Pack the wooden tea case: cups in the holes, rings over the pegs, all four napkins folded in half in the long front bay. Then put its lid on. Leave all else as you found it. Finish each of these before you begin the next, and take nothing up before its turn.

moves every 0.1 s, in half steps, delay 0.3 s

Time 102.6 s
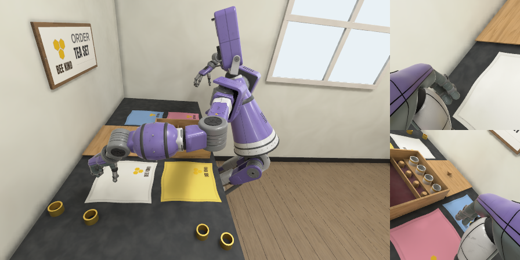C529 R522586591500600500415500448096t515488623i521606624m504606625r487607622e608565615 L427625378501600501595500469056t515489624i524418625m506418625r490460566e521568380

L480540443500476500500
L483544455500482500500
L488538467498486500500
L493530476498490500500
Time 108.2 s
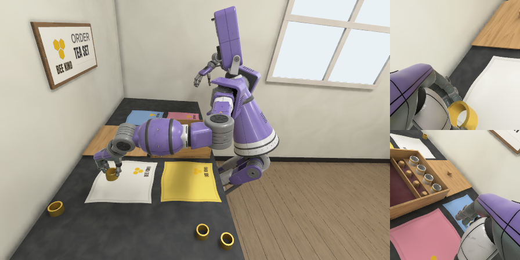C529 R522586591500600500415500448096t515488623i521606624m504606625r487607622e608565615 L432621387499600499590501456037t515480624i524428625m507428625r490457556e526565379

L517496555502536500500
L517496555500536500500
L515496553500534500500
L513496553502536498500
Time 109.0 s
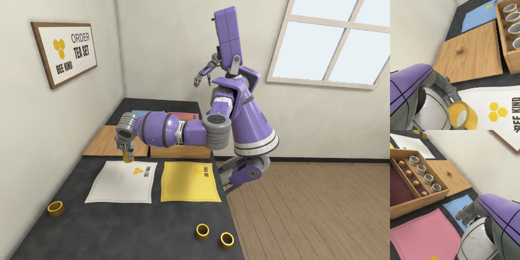C529 R522586591500600500415500448096t515488623i521606624m504606625r487607622e608565615 L439620411499600500556500417037t515480624i524428625m507428625r490457556e522566379

L515498549500536500500
L513498549500536498500
L513498547502536498500
L515498547502536500500
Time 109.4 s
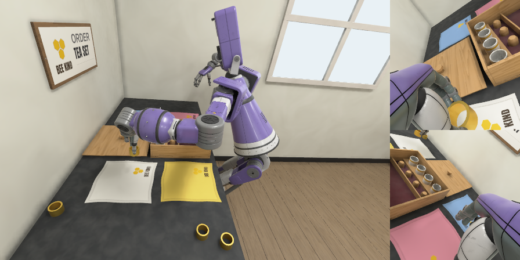C529 R522586591500600500415500448096t515488623i521606624m504606625r487607622e608565615 L442619422499600500531500405037t515480624i524428625m507428625r490457556e517567380

L515500549500534500500
L515500551500536500500
L517500551500536500500
L517500547500534500500
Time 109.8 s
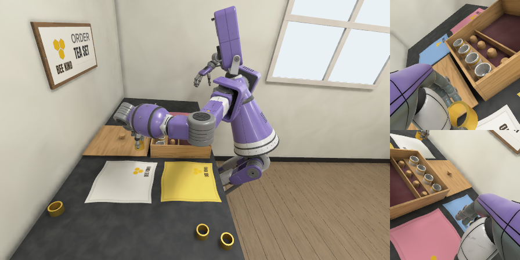C529 R522586591500600500415500448096t515488623i521606624m504606625r487607622e608565615 L445619432500600501504501400037t515480624i524428625m507428625r490457556e511566382

L517500549500536500500
L519500549500536498500
L519498549500536498500
L519498547500536500500
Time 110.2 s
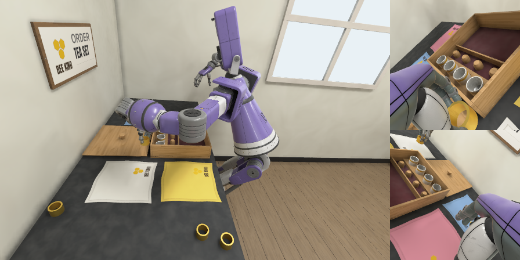C529 R522586591500600500415500448096t515488623i521606624m504606625r487607622e608565615 L448619443500600500477500403037t515480624i524428625m507428625r490457556e503565386

L519500547502536500500
L521502545502534500500
L521500545500536500500
L521500545500536500500
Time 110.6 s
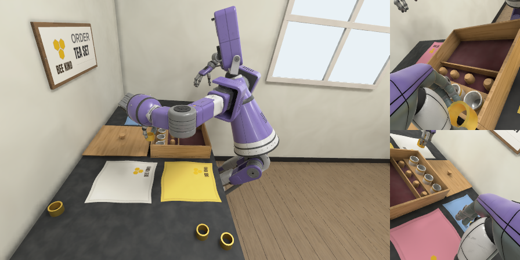C529 R522586591500600500415500448096t515488623i521606624m504606625r487607622e608565615 L452619454500600500451500413037t515480624i524428625m507428625r490457556e494564390

L521500545500536500500
L523500545500536500500
L523500545500536500500e462490536
L521502543500536500500
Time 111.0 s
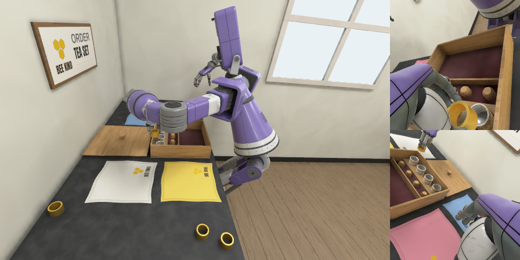C529 R522586591500600500415500448096t515488623i521606624m504606625r487607622e608565615 L457619464500600501430501429037t515480624i524428625m507428625r490457556e486564396

L519500543500534500500
L521502545500534498500
L521502545500536500500
L521502547500536500500
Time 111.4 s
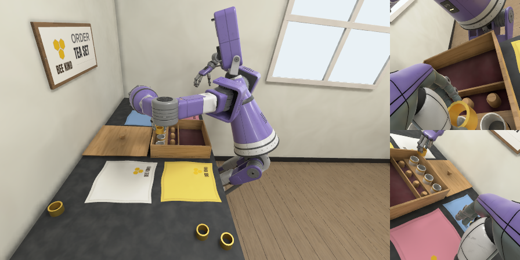C529 R522586590500600500415500448096t515488623i521606624m504606625r487607622e608565615 L462619474500600500413500451037t515480624i524428625m507428625r490457556e478563405

L519502547500534500500
L519502547500536500500
L517502547500536500500e472494562
L517502549500534500500e474494566
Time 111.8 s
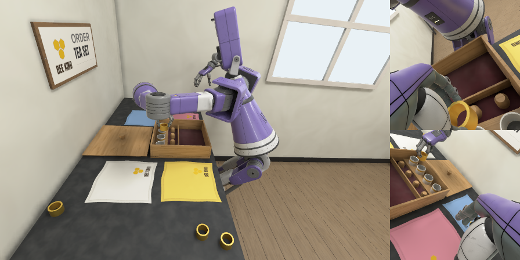C529 R522586591500600500415500448096t515488623i521606624m504606625r487607622e608565615 L466620484500600500403500476037t515480624i524428625m507428625r490457556e470563416

L517502551500536500500e476498570
L515502551500536500500e480500571
L513502553502536500500e483500579
L511504555502536500500e487500579
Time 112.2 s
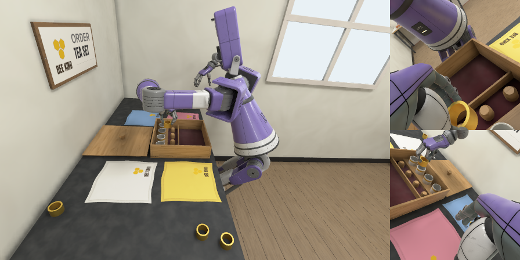C529 R522586591500600500415500448096t515488623i521606624m504606625r487607622e608565615 L470620494500600500400500503037t515480624i524428625m507428625r490457556e463562430

L512506557500536500500
L510506560500534502500
L508518562500534502500
L506534562500532500500
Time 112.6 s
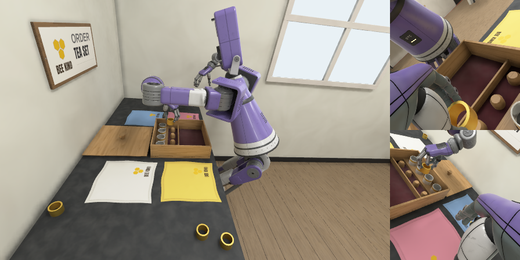C529 R522586590500600500415500448096t515488623i521606624m504606625r487607622e608565615 L473621506501600500405501531037t515480624i524428625m507428625r490457556e459562447

L505546550500524500500e509522574
L502554528500514500500e509522544
L501550510
L500538502502502502500
